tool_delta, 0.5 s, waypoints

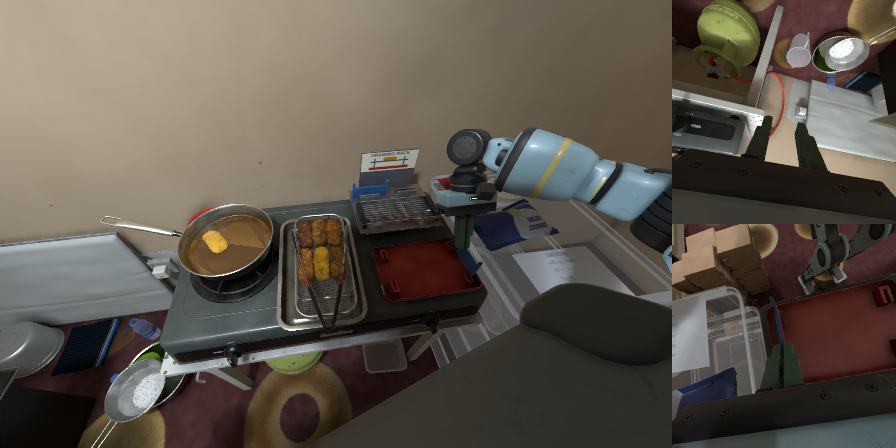R 288 443 332, 9 85 -52, -99 1 -15, 3. L -391 552 -47, -15 69 70, -98 0 -21, 32. Base. Head -24 49. Camera 1143, 0 75 66, 100 0 0

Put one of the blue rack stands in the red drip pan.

R495500510500501499498 B500500500
